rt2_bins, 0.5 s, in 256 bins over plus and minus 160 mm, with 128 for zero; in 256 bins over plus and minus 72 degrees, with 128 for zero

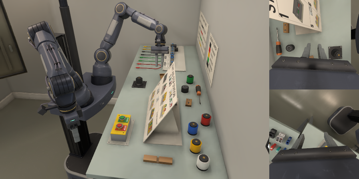R 303 -529 201, 0 0 -100, -73 68 0, 67. L 479 182 203, 6 -36 -93, -100 -1 -5, 24. Base. Camera 757 -1015 769, -31 80 -52, 94 33 -4

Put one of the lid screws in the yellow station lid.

0 128 128 128 128 128 128 100 217 149 96 128 132 138 199 128 128 128
